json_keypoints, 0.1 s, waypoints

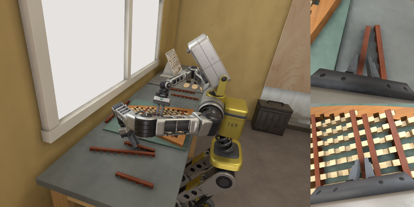R 372 -119 37, -1 50 -87, 100 1 0, 15. L 392 222 24, -50 1 -87, 2 100 0, 25. Base. Camera 73 1024 670, 25 -87 -42, -95 -31 8
{"right": {"points": [373.1, -178.6, 141.0, 354.7, -119.0, 36.9, 389.7, -118.7, 36.9]}, "left": {"points": [451.3, 220.9, 127.8, 392.2, 244.6, 23.6, 391.2, 199.4, 23.6]}, "base": [0.0, 0.0, 0.000]}

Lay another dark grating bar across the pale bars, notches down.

{"right": {"points": [375.0, -179.0, 140.1, 362.3, -119.0, 36.4, 382.6, -118.8, 36.0]}, "left": {"points": [452.0, 221.0, 127.9, 392.9, 244.8, 23.8, 391.9, 199.5, 23.8]}, "base": [-0.7, 0.0, 0.000]}
